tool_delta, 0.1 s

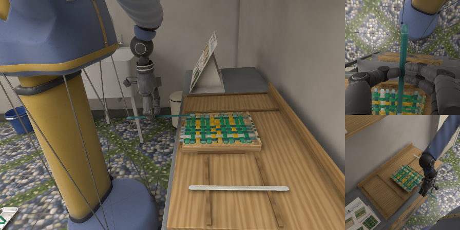R -112 408 786, 1 100 0, 8 0 100, 8, tips 0 -16 158, 15 14 160, -15 14 160. Base. Camera 499, -4 46 89, 100 9 0

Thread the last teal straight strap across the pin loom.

R539516505501501502492t500504498i500498498m500497499 B500500500
